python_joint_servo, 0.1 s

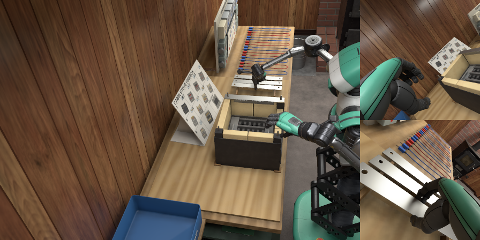R joints 115 59 -118 96 63 -100 124, 517 -431 50, 0 -9 -100, 1 -100 9, 32, tips 15 23 124, 24 70 125, 7 70 125, -10 40 59, -21 40 54. L joints 102 111 -50 114 137 -63 -21, 361 361 407, 47 -33 -82, -68 46 -57, 42, tips 15 -18 125, 22 -75 126, 4 -75 125, -13 -76 122, -28 -77 109. Torso joints 237. Base. Camera 347 1456 1360, 27 -73 -63, -96 -26 -11
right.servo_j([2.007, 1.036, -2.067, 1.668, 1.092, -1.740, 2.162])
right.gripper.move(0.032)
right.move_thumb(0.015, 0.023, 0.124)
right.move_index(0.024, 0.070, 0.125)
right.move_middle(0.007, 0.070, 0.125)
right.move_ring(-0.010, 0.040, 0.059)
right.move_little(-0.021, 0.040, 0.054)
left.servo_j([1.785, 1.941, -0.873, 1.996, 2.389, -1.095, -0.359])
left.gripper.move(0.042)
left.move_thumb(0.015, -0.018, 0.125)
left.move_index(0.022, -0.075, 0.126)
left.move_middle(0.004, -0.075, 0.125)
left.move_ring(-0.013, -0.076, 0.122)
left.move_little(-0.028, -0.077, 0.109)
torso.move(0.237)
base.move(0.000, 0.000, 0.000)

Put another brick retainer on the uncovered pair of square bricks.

right.servo_j([2.054, 1.056, -2.037, 1.677, 1.099, -1.792, 2.112])
right.gripper.move(0.017)
right.move_thumb(0.018, 0.050, 0.115)
right.move_index(0.022, 0.057, 0.121)
right.move_middle(0.005, 0.056, 0.120)
right.move_ring(-0.010, 0.041, 0.057)
right.move_little(-0.021, 0.041, 0.052)
left.servo_j([1.787, 1.944, -0.876, 1.996, 2.392, -1.095, -0.362])
left.move_index(0.021, -0.075, 0.126)
left.move_ring(-0.013, -0.075, 0.122)
